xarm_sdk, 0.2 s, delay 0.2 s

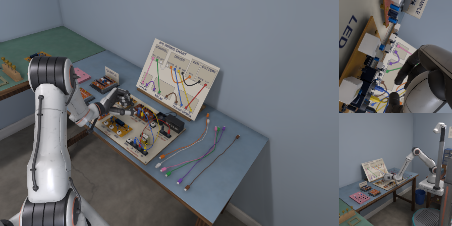R 661 306 902, 75 -60 -27, 63 78 2, 8, tips 24 46 154, 25 89 157, 9 62 103, -14 58 88, -31 57 80. Base. Camera -9 -363 1719, 62 42 -66, 63 -77 11
arm.set_servo_cartesian([660.6, 306.3, 901.8, 175.3, 74.6, 136.3])
arm.set_gripper_position(48)
arm.move_thumb(23.7, 46.2, 154.4)
arm.move_index(24.9, 88.6, 156.6)
arm.move_middle(9.2, 61.7, 102.8)
arm.move_ring(-13.9, 58.4, 87.9)
arm.move_little(-31.2, 56.5, 80.3)
base.move(0.0, 0.0, 0.0)

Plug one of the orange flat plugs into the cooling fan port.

arm.set_servo_cartesian([654.4, 312.2, 919.6, 175.5, 74.5, 136.4])
arm.set_gripper_position(42)
arm.move_thumb(24.3, 46.4, 154.4)
arm.move_index(24.8, 87.1, 156.6)
arm.move_middle(9.2, 61.7, 104.8)
arm.move_ring(-13.9, 58.3, 92.1)
arm.move_little(-30.0, 56.6, 83.1)
